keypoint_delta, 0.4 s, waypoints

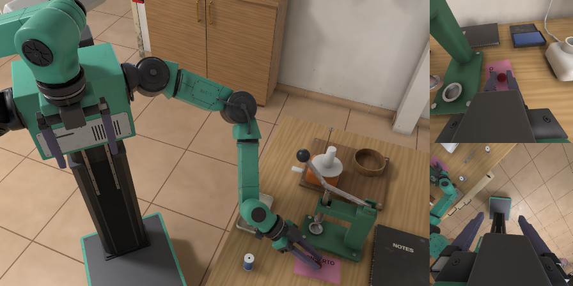R -229 503 467, 0 100 0, -93 0 -37, 80. L 280 994 514, 76 56 -33, -39 0 -92, 23. Camera 1850, 0 71 70, 100 0 0

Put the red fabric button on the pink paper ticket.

R500500500 L500509500496501487506501511
